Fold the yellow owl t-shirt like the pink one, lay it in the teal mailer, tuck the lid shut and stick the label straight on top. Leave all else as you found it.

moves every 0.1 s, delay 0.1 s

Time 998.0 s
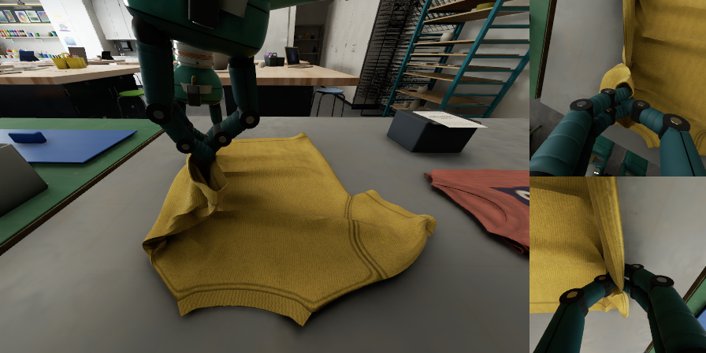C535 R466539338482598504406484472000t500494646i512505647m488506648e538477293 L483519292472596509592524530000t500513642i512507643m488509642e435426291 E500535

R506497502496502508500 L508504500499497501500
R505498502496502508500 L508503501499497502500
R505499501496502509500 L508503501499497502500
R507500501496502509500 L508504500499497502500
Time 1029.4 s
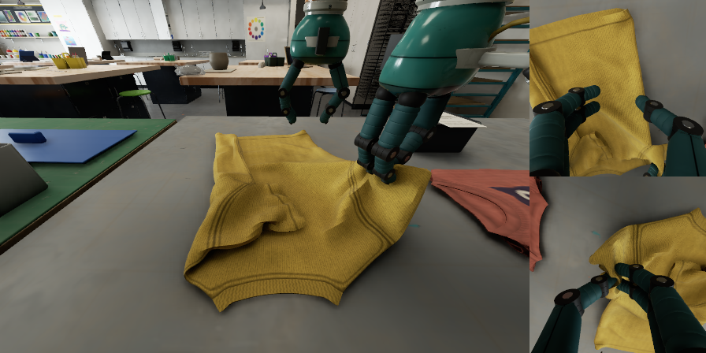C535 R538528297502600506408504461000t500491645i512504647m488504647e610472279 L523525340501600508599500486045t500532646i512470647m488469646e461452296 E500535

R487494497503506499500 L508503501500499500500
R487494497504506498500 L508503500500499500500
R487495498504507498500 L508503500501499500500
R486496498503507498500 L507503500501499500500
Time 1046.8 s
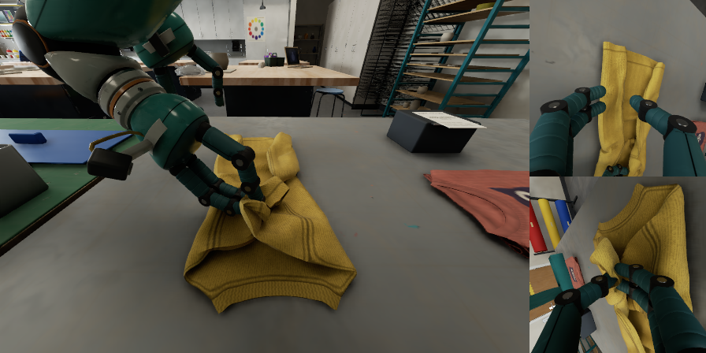C535 R495536291573565477439576520000t500491645i512504646m488504646e515463285 L472521343537589527589458515030t500524645i512477647m488477647e395448282 E500535

R485497499t500484501i500519501m500519501e486504490
R486497498500500501500t500484501i500516501m500517501e489504492
R489492499501499504500t500493501i500507501m500507501e498491498
R493488500502498507500t500498500i500502500
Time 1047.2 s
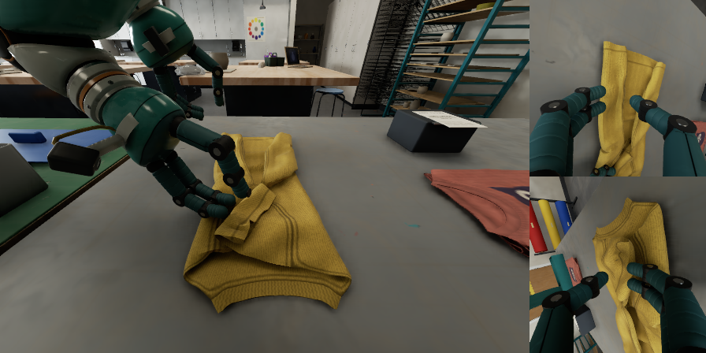C535 R489535290573565477438576520027t500477645i512522646m488522646e509464281 L472521343537589527589458515030t500524645i512477647m488477647e395448282 E500535

R496486501502498508500t500501500m500499500
R497485502502498508500i500499500
R500485502502497509500
R503486501502495511500
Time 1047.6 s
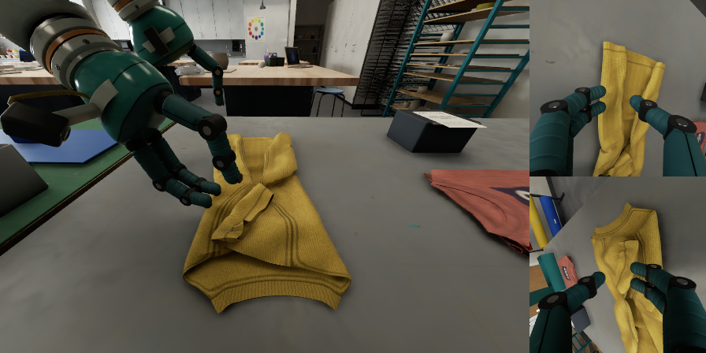C535 R486529290566573481430568520031t500475645i512524647m488524647e513455283 L472521343537589527589458515030t500524645i512477647m488477647e395448282 E500535

R507487502501494511500
R510488503501494511500
R511489502501495510500
R512489502501495510500
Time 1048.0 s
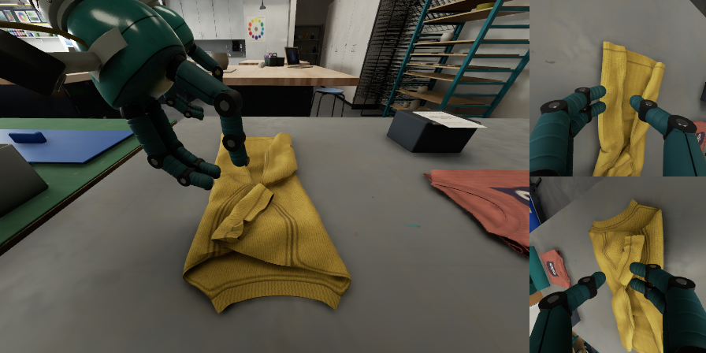C535 R488524292554583489418555515030t500476645i512523647m488523646e524444288 L472521343537589527589458515030t500524645i512477647m488477647e395448282 E500535

R513490503501495509500
R514491503501496509500
R514493503501496509500
R514494503501495509500
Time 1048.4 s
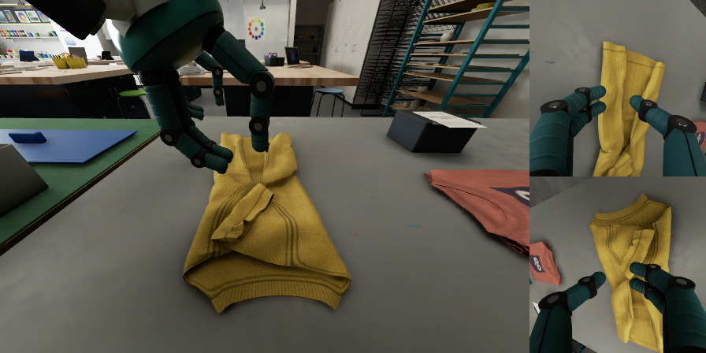C535 R494519293542591494410542510030t500476645i512523647m488523646e537436291 L472521343537589527589458515030t500524645i512477647m488477647e395448282 E500535

R515494503501495509500
R515495503501494510500
R515496504500493510500
R516497504500493509500
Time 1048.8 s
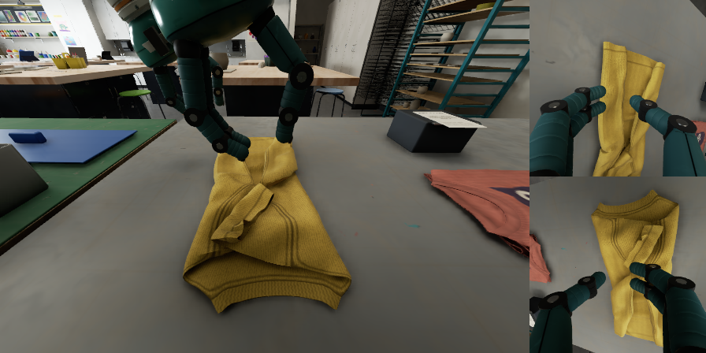C535 R500517294529596499404529503030t500476645i512523647m488523646e552432292 L472521343537589527589458515030t500524645i512477647m488477647e395448282 E500535

R516498504499493508500
R516498503499492508500
R516498504499492508500
R516499504499492508500
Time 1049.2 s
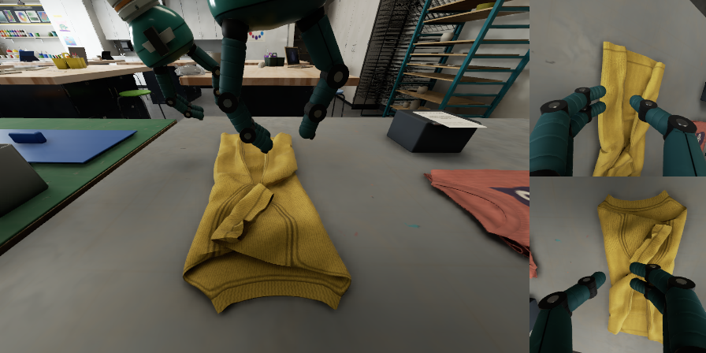C535 R507516296514599501402514490030t500476645i512523647m488523646e571432291 L472521343537589527589458515030t500524645i512477647m488477647e395448282 E500535

R516500504499492508500
R515499503499492508500
R512499503499494506500
R508500502499496504500
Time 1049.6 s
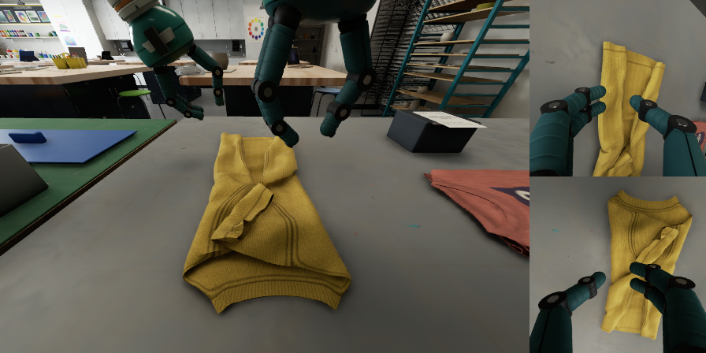C535 R514515298502600501402502478030t500476645i512523647m488523646e584434289 L472521343537589527589458515030t500524645i512477647m488477647e395448282 E500535

R504501501
hold
hold
hold
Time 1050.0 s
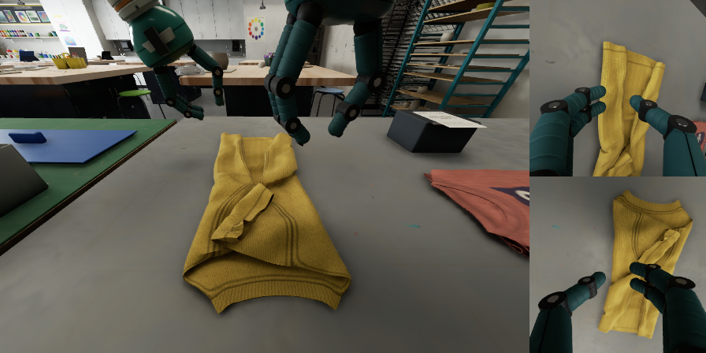C535 R515516298500600500403500475030t500476645i512523647m488523646e586434288 L472521343537589527589458515030t500524645i512477647m488477647e395448282 E500535

R497500503500501500500t500492500i500508500m500508500 L500500499499499501500
R494501507500502500500 L499499497499498501500
R491503510500503500500e489501504 L497498495498496502500
R488505512500504500500e486501505 L495497493497495503500
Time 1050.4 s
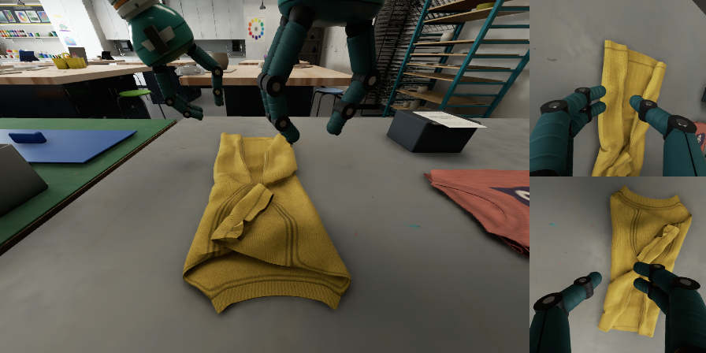C535 R513516300500600500403500478043t500469645i512529647m488529647e585435289 L471521342536590526589459518030t500524645i512477647m488477647e395448282 E500535

R487505513500504500500m500501500 L496497492496495504500
R487506514500504500500 L495498491496494504500
R488507514501505500500 L495497490496494504500
R488508513501505500500 L494497489496494504500
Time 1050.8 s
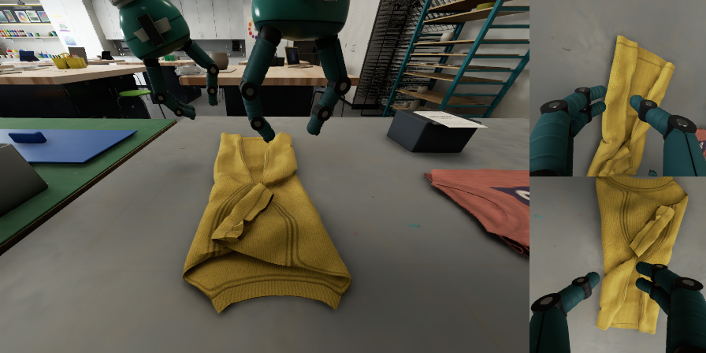C535 R508518306500600500401500484046t500468645i512531647m488531646e578436291 L469519339528593524590465528030t500524645i512477647m488477647e395445282 E500535

R487509512500505500500 L494497488496494504500
R488510512500505500500 L493497487496493504500e502489498
R488510511500504500500 L492498486495492504500
R488510511501503500500 L492497486495491504500
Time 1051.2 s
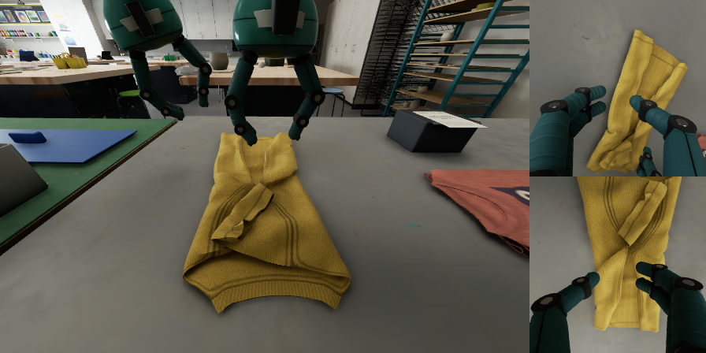C535 R502523312500600499400500492046t500468645i512531647m488531646e571441294 L465518332520596520588474540030t500524645i512477647m488477647e396440280 E500535

R488512510501502500500 L491498485495491503500
R489513510 L490498484496491503500
R491513509500501499500 L490498483496491503500
R492513507500502499500 L490498484496491503500
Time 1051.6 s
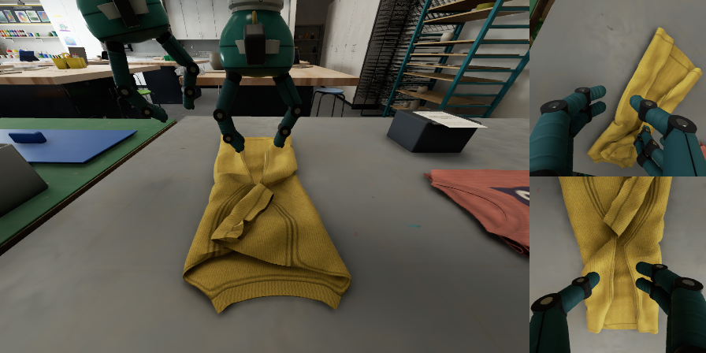C535 R497528316500600500400500494046t500468645i512531647m488531646e566444296 L462517326513598517583480552030t500524645i512477647m488477647e394438279 E500535

R494514504 L490499484496491503500
R496515503e492506501 L491499484496491503500
R498516501 L491499483496491502500
R500517500 L491500483496491500500
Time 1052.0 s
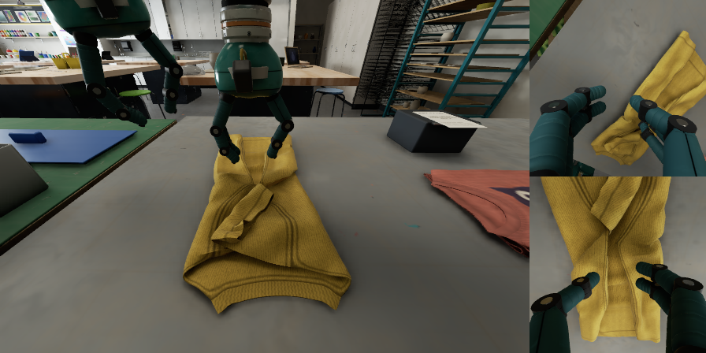C535 R495534318501600500400501496046t500468645i512531647m488531646e561448297 L457517319507599513575486564030t500524645i512477647m488477647e392436276 E500535

R500519499 L491501483495492500500
R500518500 L491500484496492500500
R500515500 L494500487497494500500
R500511500 L496500491498496500500
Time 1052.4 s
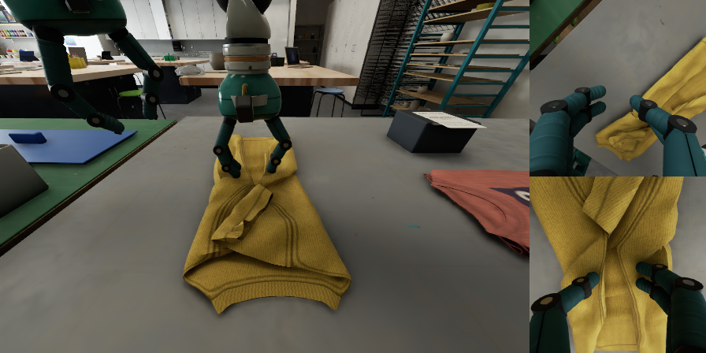C535 R495542318501600500400501496046t500468645i512531647m488531646e560453297 L453517312506599508567490574030t500524645i512477647m488477647e389436273 E500535

R500505501 L498499496
R500502500 L499500499499499500500
L500500500
hold
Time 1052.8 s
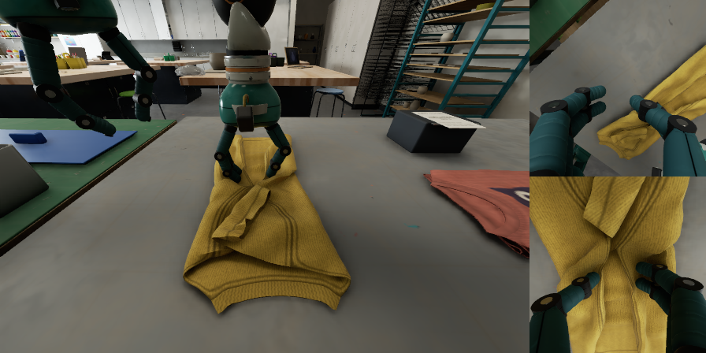C535 R495544318501600500400501496046t500468645i512531647m488531646e560455297 L453517310506600506565491576030t500524645i512477647m488477647e388436272 E500535

R501501500t500495500i500505500m500505500
R502501500t500485500i500515500m500515500
R503501500t500477499i500523499m500523499
R503501500t500478499i500523499m500523499
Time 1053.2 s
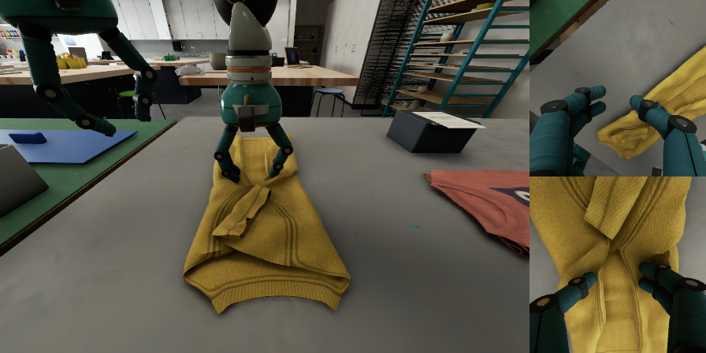C535 R496544318501600500400501496061t500460645i512538647m488538646e560455297 L453517310506600506565491576030t500524645i512477647m488477647e388436272 E500535

R503501500t500484498i500519498m500518498
R503501500t500494500m500512499
R503501500t500499500m500506499
R503500500t500510501i500496501m500496501
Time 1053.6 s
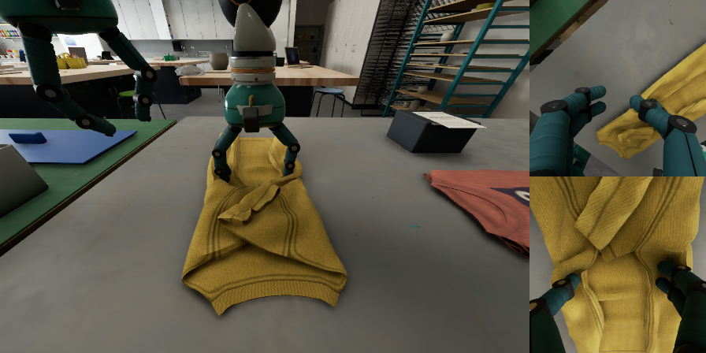C535 R497544318501600500400501496099t500442644i512558645m488558645e561455297 L453517310506600506565491576030t500524645i512477647m488477647e388436272 E500535

R503500500t500517501i500487502m500487502
R503500500t500525500i500479502m500479502
R503501500t500531496i500474500m500474500
R503501500t500524495i500479499m500478499
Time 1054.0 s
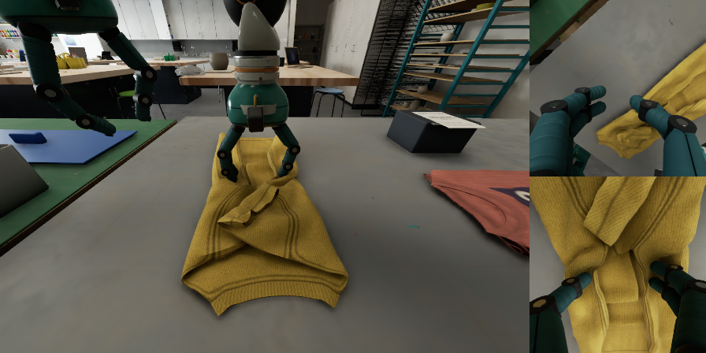C535 R498544318501600500400501496066t500462645i512545647m488545647e563455297 L453517310506600506565491576030t500524645i512477647m488477647e388436272 E500535

R504501500t500512497i500488499m500487499
R504501501t500511498i500485497m500485497
R503501501t500504501i500491499m500491499
Rt500501502i500494500m500495500
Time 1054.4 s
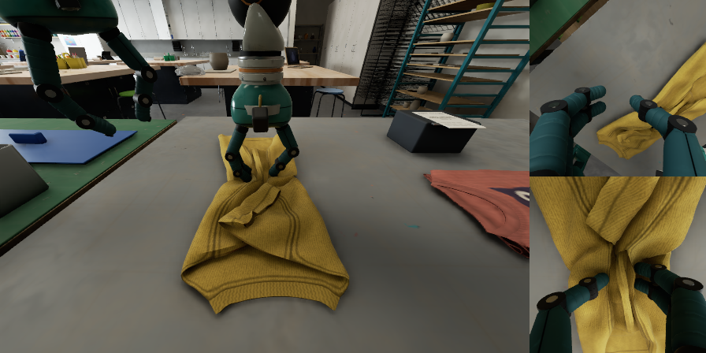C535 R499544318501600500400501496026t500482641i512526645m488525645e564455297 L453517310506600506565491576030t500524645i512477647m488477647e388436272 E500535

Rm500499501
hold
Rt500499501i500500501
Rt500498501m500501501
Ri500501501
R500500500t500498501
R497500500t500493502i500506501m500506501
R495499500t500482502i500515501m500516501
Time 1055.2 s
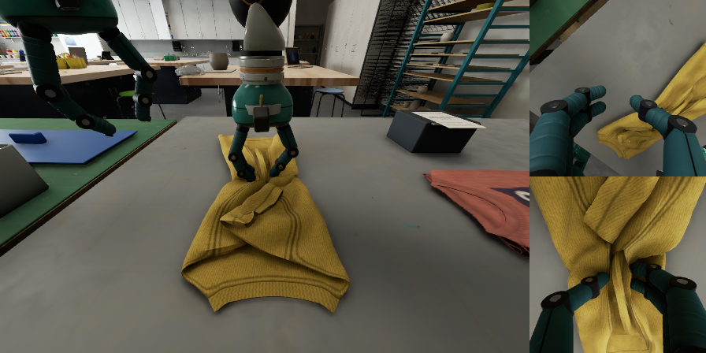C535 R500544318501600500400501496026t500480645i512523646m488523646e564454297 L453517310506600506565491576030t500524645i512477647m488477647e388436272 E500535

R496499500t500476501i500521501m500521501
Rt500479500i500519500m500520500
Ri500515499m500516499
Ri500510499m500511499
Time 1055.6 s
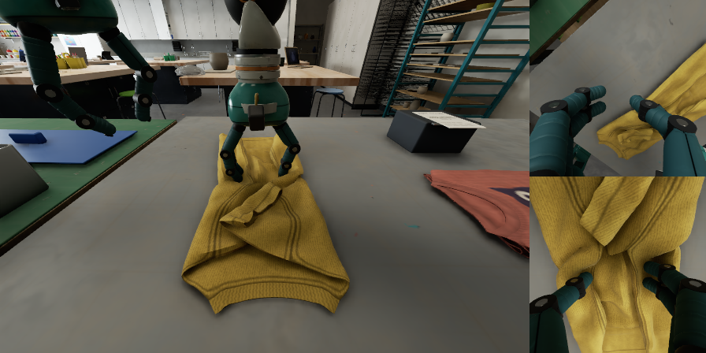C535 R498543318501600500400501496073t500455646i512545647m488545647e563455297 L453517310506600506565491576030t500524645i512477647m488477647e388436272 E500535

Ri500507499m500507499
Ri500500499m500499500
Rt500503499i500496500m500496500
Rt500508500i500492501m500492501
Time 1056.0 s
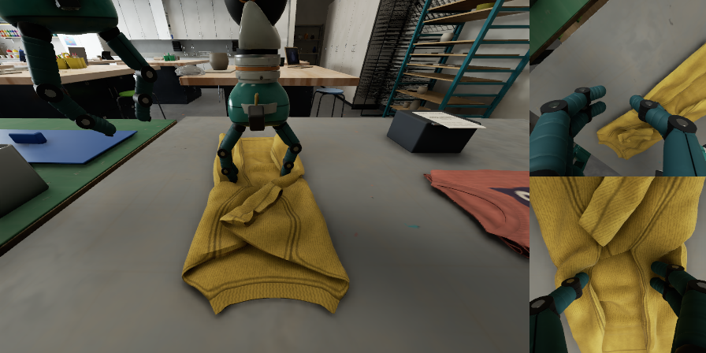C535 R498544318501600500400501496079t500453646i512549646m488549646e563455297 L453517310506600506565491576030t500524645i512477647m488477647e388436272 E500535

Rt500512499i500489501m500490500
Rt500510499i500490500m500490500
hold
Rt500504500i500494500m500494500
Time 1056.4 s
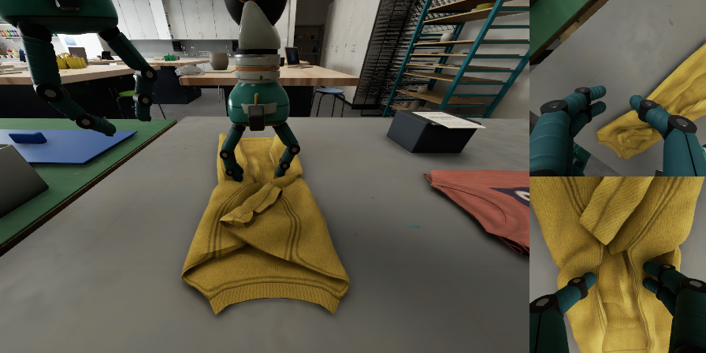C535 R498544318501600500400501496057t500465645i512539646m488539646e563455297 L453517310506600506565491576030t500524645i512477647m488477647e388436272 E500535

hold
hold
Ri500498500m500498500
Ri500498500m500498500
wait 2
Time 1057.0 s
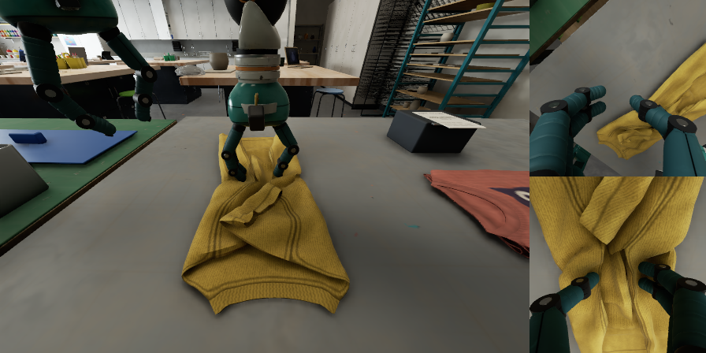C535 R498544318501600500400501496049t500467645i512534647m488534646e563455297 L453517310506600506565491576030t500524645i512477647m488477647e388436272 E500535

R498500500
R496500500t500495501i500505500m500505500
Rt500484502i500515501m500514501
Rt500478500i500521500m500521500
Rt500481500i500519500m500519500
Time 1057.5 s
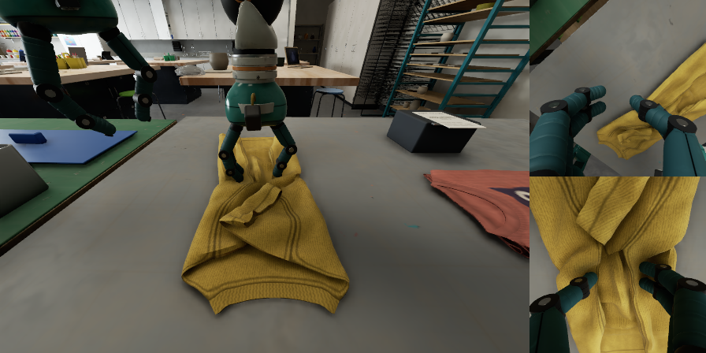C535 R497543318501600500400501496066t500458647i512541647m488541647e562455297 L453517310506600506565491576030t500524645i512477647m488477647e388436272 E500535

R500500500t500489499i500515499m500515499
Ri500510498m500510498
Rm500506499
Ri500499500m500501500
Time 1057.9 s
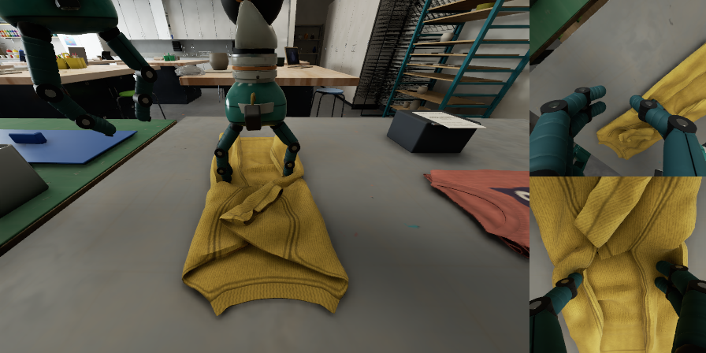C535 R497543318501600500400501496096t500444646i512558647m488558647e562455297 L453517310506600506565491576030t500524645i512477647m488477647e388436272 E500535

Ri500497501m500497501
Ri500496501m500496501
Rm500499500
Rt500504500i500496500m500497500
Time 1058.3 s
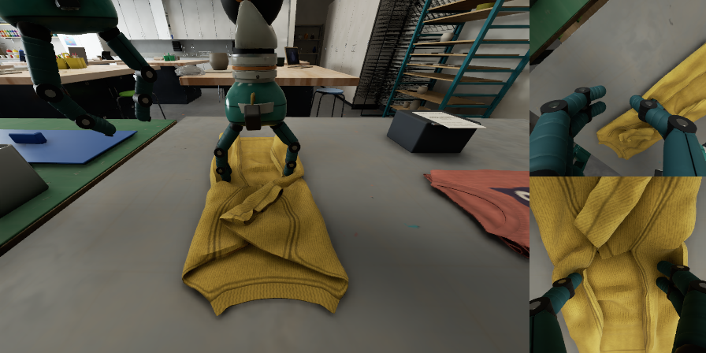C535 R497543318501600500400501496096t500444646i512557647m488557647e562455297 L453517310506600506565491576030t500524645i512477647m488477647e388436272 E500535

Rt500509501i500493501m500494501
Rt500511500i500492501m500492501
hold
Rt500502500i500498500m500497500
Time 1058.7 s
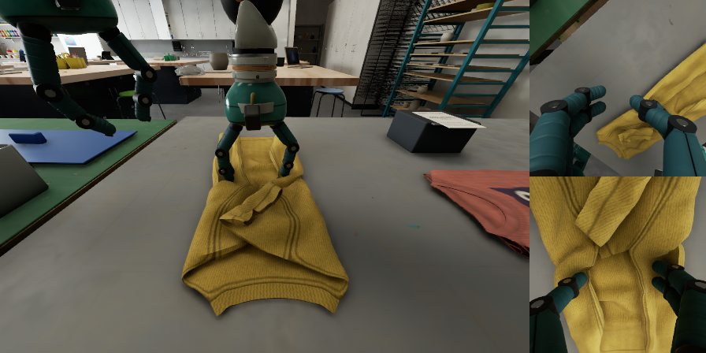C535 R497543318501600500400501496081t500453646i512551647m488552647e562455297 L453517310506600506565491576030t500524645i512477647m488477647e388436272 E500535

Rt500499500
Rt500498500
hold
R500499500t500502500i500497500m500498500
R500491500t500512499i500490500m500490500e501491499 L501501499500499500500
R501481499t500524497i500481499m500481499e503485499 L502501498500498500500
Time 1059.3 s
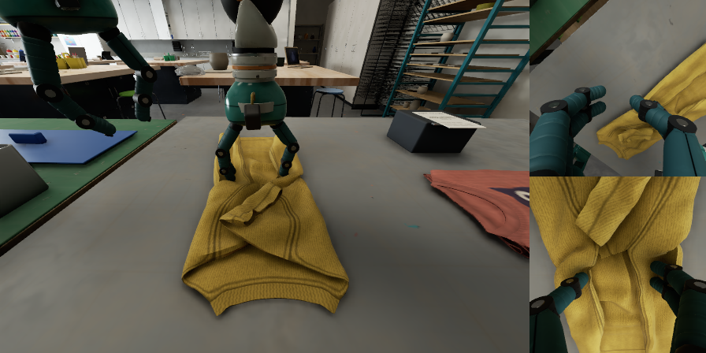C535 R497543318501600500400501496078t500453646i512548647m488550647e562455297 L453517310506600506565492576030t500524645i512477647m488477647e388436272 E500535

R502474497500497501500t500529494i500476497m500476497e508482498 L504501495500497500500e503497502
R503473495500494502500t500529491i500474494m500474494 L506502493500496500500
R504478493501489501500t500498502i500499500m500499500 L508503492499495500500
R506486491501485500500t500494505i500499502m500499502 L508506490499495499500
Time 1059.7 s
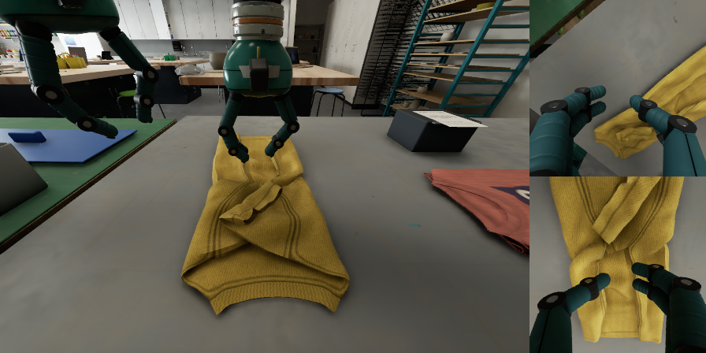C535 R498531316499600500401499489020t500485639i512522644m488523644e565447296 L455517308506600506560492579030t500524645i512477647m488477647e389434273 E500535

R508491489501484501500t500494504i500503502m500502502 L508507489499495499500
R508493487501484501500t500498502i500500501m500500501 L508506489499495499500
R505496492t500501500i500499500m500499500 L506503493499497500500
R501499498500497500500t500509498i500493499m500493499 L502501498
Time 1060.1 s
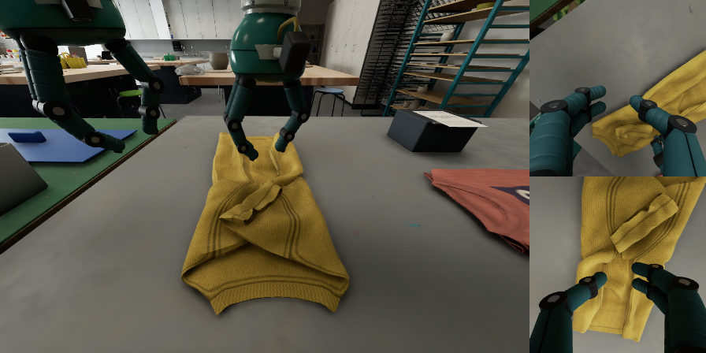C535 R501528311498600502406499466032t500477645i512526646m488526646e571444295 L458520303507600505554492584030t500524645i512477647m488477647e390435274 E500535

R500500500t500500501i500500501m500499500
Rt500505498i500495499m500495499
R500500500500500500500t500493501i500502501m500502501 Lt500501500i500498500m500498500
R501500498500497500500 L501500498500499500500
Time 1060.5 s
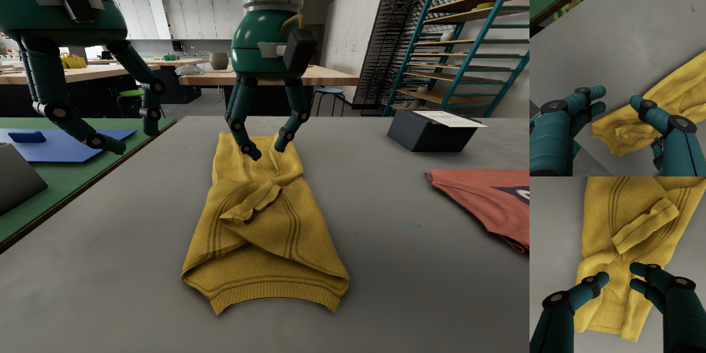C535 R501528311498600502406499466024t500481644i512522646m488522646e571444295 L458520303506600505554493584030t500524645i512477647m488477647e390435275 E500535

R503500495501494500500m500502501 L503500497500498500500i500499500
R506500490501490500500 L505501495500497500500t500501500
R509500487501486500500i500501500 L507501493500496500500
R510500486501484500500 L507502491500496499500
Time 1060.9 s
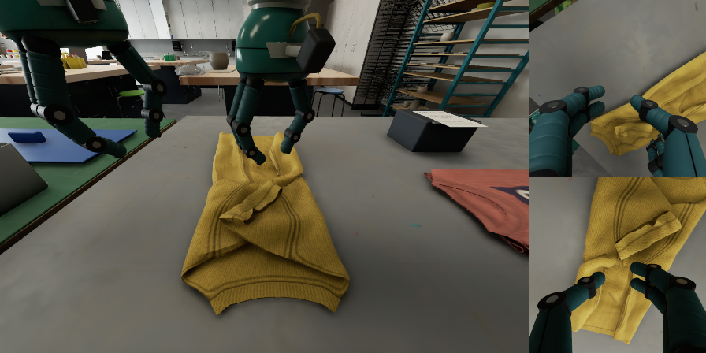C535 R503528308498600503411499455032t500475645i512524647m488524647e573443295 L460520301506600505551493586033t500525645i512476647m488475647e391435275 E500535

R509500485501484500500 L508502491500496499500
R508501485501484500500 L508503490500495500500
R508501485501484500500 L508504490500495500500
R509500486501484500500e508496497 L508505490500495499500
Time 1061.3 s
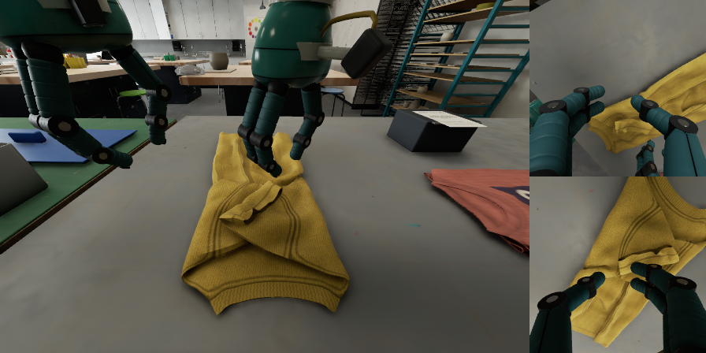C535 R507528302497600504425501434032t500475645i512524647m488524647e578443293 L463521297506600506545492589033t500526645i512476647m488475647e393435277 E500535

R508500485501484500500e507493496 L508505489500496499500
R508500484501484500500e507495496 L508505489500496500500
R507500485501484500500e508498497 L509505489500495500500
R507502484501484500500 L509508488500495500500
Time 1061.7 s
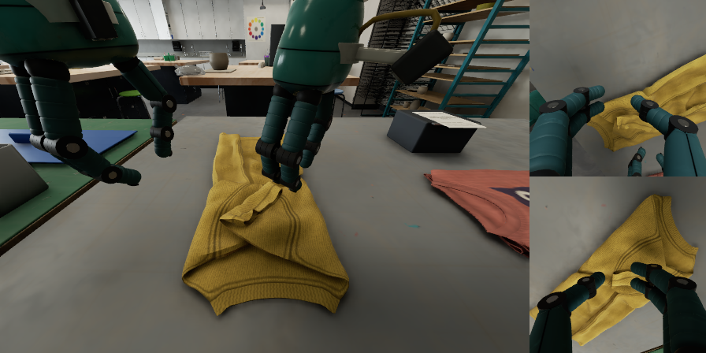C535 R511528295496600506443502418032t500475645i512525647m488524647e582441292 L467524293507600506539492592033t500526645i512476647m488475647e395436279 E500535

R507501484502484500500 L509507488500496499500
R507500484501484500500 L509506488500496499500
R506501484501484500500 L509507487500495499500
R506501484501484500500 L509507487500495500500
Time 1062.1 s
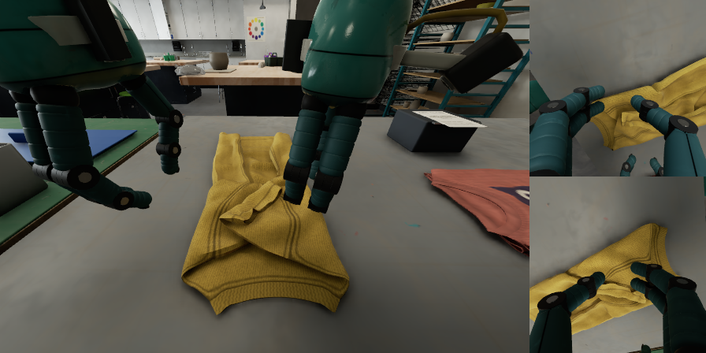C535 R514528288494600507467505406032t500475645i512525647m488524647e586440290 L471527287507600507531491595033t500526645i512476647m488475647e400438283 E500535

R506501483501484499500 L510507487500496500500e513502509
R506502483501484499500 L510508487500496499500e513502508
R505502483501485500500 L509508487500496499500
R504505483501484500500 L509509485500496500500
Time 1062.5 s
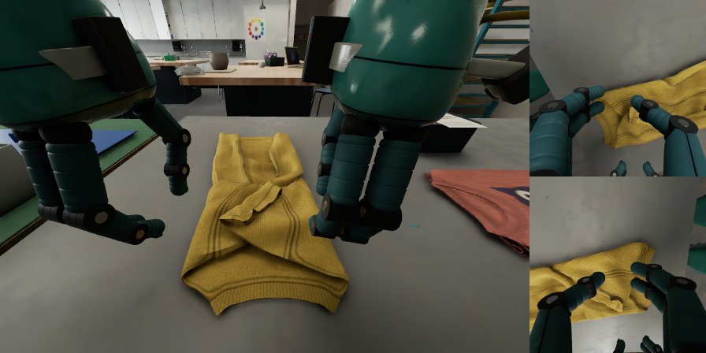C535 R516529281494600507488506401032t500475645i512525647m488524647e587440290 L475530282507599507526491596033t500526645i512476647m488475647e404439286 E500535

R505509483502484499500 L510510485500496500500
R505512482502484499500 L511511485501497500500
R504514482502485499500e492507505 L511512484501497499500
R502513484501487499500e481490504 L509510486500497499500
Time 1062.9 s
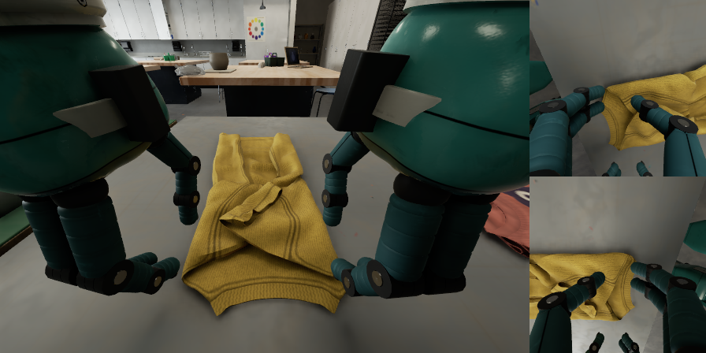C535 R518534273493599508515510402032t500475645i512525647m488524647e585443291 L480535274507599508520490598033t500526645i512476647m488475647e413445291 E500535

R502510489501490499500e471470501 L507507490500498500500
R502504495e478472498 L504504494
R502502498500499499500e490489499
hold
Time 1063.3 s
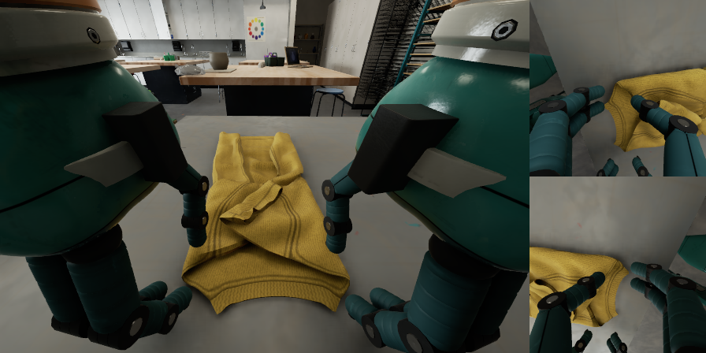C535 R519537270493599509524510403032t500475645i512525647m488524647e578435291 L482537271507599509518490598033t500526645i512476647m488475647e417447293 E500535

hold
R500515502498500499500 L499514502498500501500e502508502
R500527503496499499500 L499526503497500502500e504517505
R500520503497499499500 L500520503497500501500e503514503
